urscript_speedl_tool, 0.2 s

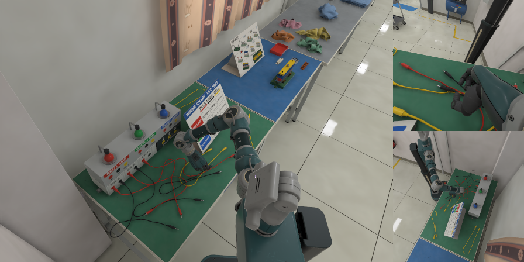R 97 1195 778, 28 93 23, 60 2 -80, 11, tips 18 29 106, 17 65 108, 6 44 74, -10 40 66, -22 39 59. Base. Camera 1249, 4 76 65, 100 -5 0

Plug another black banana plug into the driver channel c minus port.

speedl(in_tool([0.083, 0.080, 0.059, -0.25, 0.20, 0.60]), a=5)
rq_move(227)
set_thumb([0.000, 0.000, 0.000])
set_index([0.000, 0.000, 0.000])
set_middle([0.000, 0.000, 0.000])
set_ring([0.000, 0.000, 0.000])
set_little([0.000, 0.000, 0.000])
set_base([0.000, 0.000, 0.00])
